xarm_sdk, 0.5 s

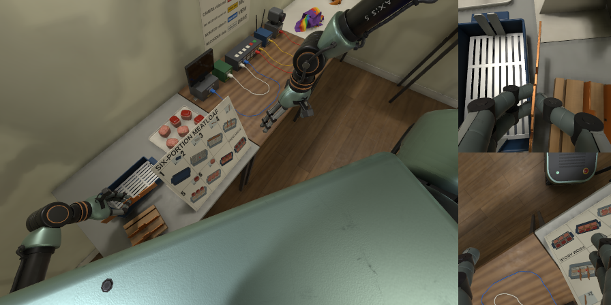R 400 -327 332, 0 0 -100, 0 100 0, 126, tips 0 -75 146, 12 74 147, -12 74 147. L 392 296 113, 24 -44 -87, -91 -41 -4, 0, tips 0 6 145, 12 -7 146, -12 -7 146. Base. Camera 112 -21 818, 43 -16 -89, -35 -94 0
right.set_servo_cartesian([399.9, -326.8, 332.2, 180.0, -0.1, -180.0])
right.set_gripper_position(850)
right.move_thumb(0.0, -74.9, 145.6)
right.move_index(11.5, 73.6, 146.7)
right.move_middle(-11.5, 73.6, 146.7)
left.set_servo_cartesian([392.4, 296.4, 113.1, -177.2, -29.9, -67.4])
left.set_gripper_position(0)
left.move_thumb(0.0, 6.4, 144.8)
left.move_index(11.5, -7.3, 146.3)
left.move_middle(-11.5, -7.4, 146.2)
base.move(0.0, 0.0, 0.0)

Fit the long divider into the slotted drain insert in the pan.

right.set_servo_cartesian([400.5, -327.3, 331.9, 180.0, -0.1, -180.0])
left.set_servo_cartesian([480.6, 298.2, 141.4, -175.8, -30.2, -59.3])
left.move_thumb(0.0, -19.3, 128.1)
left.move_index(11.5, 15.2, 134.5)
left.move_middle(-11.5, 12.4, 135.6)
base.move(0.0, -0.1, 0.0)
